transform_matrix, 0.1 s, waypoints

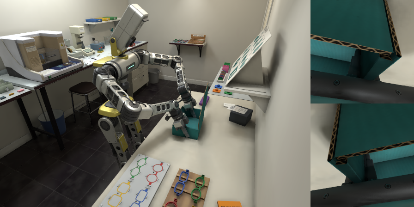R 521 -113 24, 48 1 -88, -1 100 0, 9. L 519 117 19, 45 0 -89, -1 100 0, 9. Base. Camera 683 -1018 736, -33 81 -48, 93 37 -2
right matrix: -0.876 -0.012 0.481 0.521 -0.009 1.000 0.008 -0.113 -0.481 0.003 -0.876 0.024; gripper: 0.009
left matrix: -0.894 -0.014 0.449 0.519 -0.014 1.000 0.003 0.117 -0.449 -0.004 -0.894 0.019; gripper: 0.009
base: 0.000 0.000 0.000

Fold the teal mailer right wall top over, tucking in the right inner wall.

right matrix: -0.885 -0.011 0.466 0.517 -0.012 1.000 0.001 -0.116 -0.466 -0.005 -0.885 0.002
left matrix: -0.881 -0.012 0.473 0.519 -0.012 1.000 0.003 0.116 -0.473 -0.003 -0.881 0.014; gripper: 0.000
